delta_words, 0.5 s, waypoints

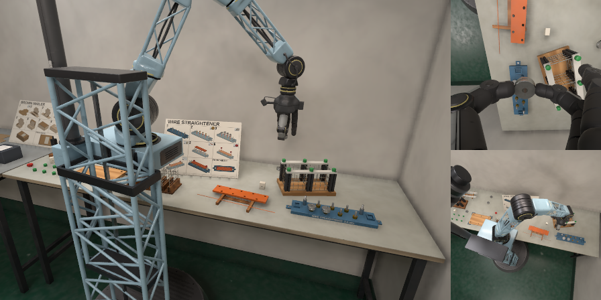R 245 348 1063, 0 100 0, 36 0 93, 28, tips 0 -29 158, 30 95 177, 0 23 160, -30 95 176. Base. Camera 653, 1 36 93, 100 -2 0

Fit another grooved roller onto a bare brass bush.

R right 162 down 67 near 90 ccw 3 close 15t500505498i500500500m500491496r500500500 B500500500
